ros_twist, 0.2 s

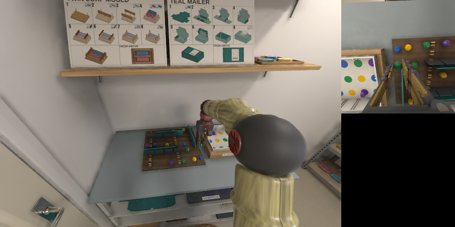R 506 -194 108, 0 1 -100, 21 98 1, 26. Base. Camera 59 163 706, 79 -26 -56, -31 -95 0

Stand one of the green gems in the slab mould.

twist: {linear: {x: -0.032, y: -0.218, z: 0.035}, angular: {x: 0.00, y: 0.00, z: 0.00}}
gripper: {position: 0.019}
cmd_vel: {linear: {x: 0.000, y: 0.000}, angular: {z: 0.00}}
